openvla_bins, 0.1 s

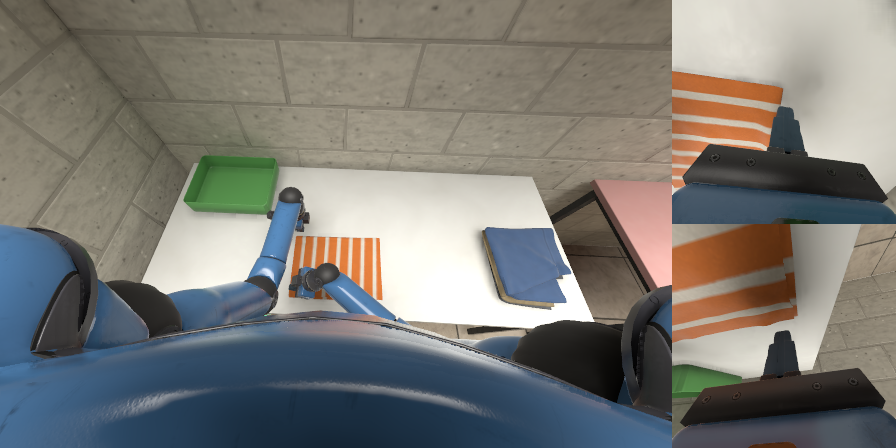R -153 229 846, -57 35 74, -7 88 -47, 0. L -145 19 954, 0 45 89, 7 -89 45, 0. Base. Head 5 62. Camera 914, 0 -47 -88

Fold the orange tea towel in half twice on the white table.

128 128 128 128 128 128 0 128 128 128 128 128 128 0 128 128 127 128 128
